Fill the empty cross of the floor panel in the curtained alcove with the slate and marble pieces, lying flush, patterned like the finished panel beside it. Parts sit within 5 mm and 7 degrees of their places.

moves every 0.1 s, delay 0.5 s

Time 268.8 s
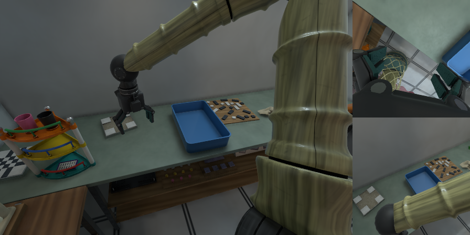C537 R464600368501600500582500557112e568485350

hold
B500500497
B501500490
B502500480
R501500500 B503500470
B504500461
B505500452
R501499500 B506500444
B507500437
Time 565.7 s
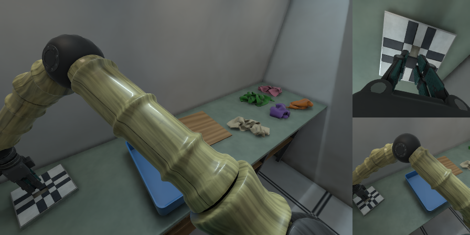C537 R350658334501600500424501565025e448530332

R501502500e499501500
Re500501501
hold
hold
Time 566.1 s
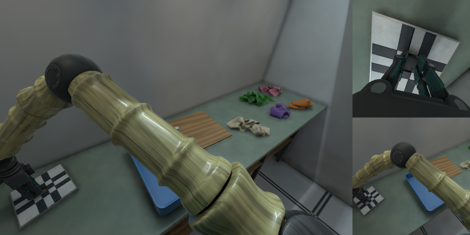C537 R348665334500600500424500565025e446537333

R500502500
R500503500
R500504500
R500503500
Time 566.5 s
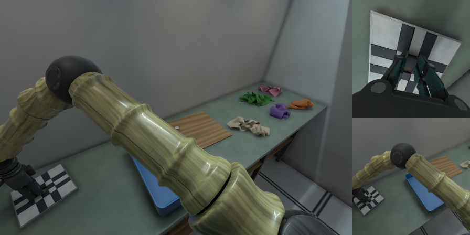C537 R348666334500600500424500565025e446537334

R500502499
Re501504505
R500500499e503506508
R500501500e502506507
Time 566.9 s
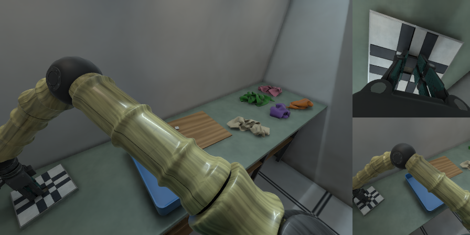C537 R348667334500600500424500565025e446538334

Re501504504
hold
hold
R500500500500500500510
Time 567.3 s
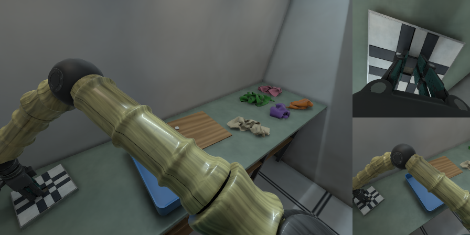C537 R348668334500600500424500565025e446540336

hold
R500499500
R500497500
R500493500
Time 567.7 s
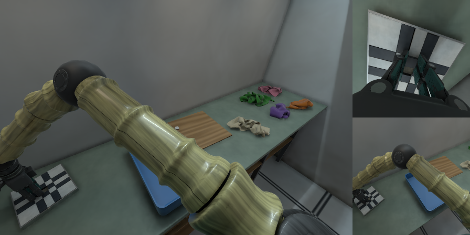C537 R348668333500600500424500564025e446541337

R501489500
R504482502500501500500
R507473505500502500500
R514466511500503500500
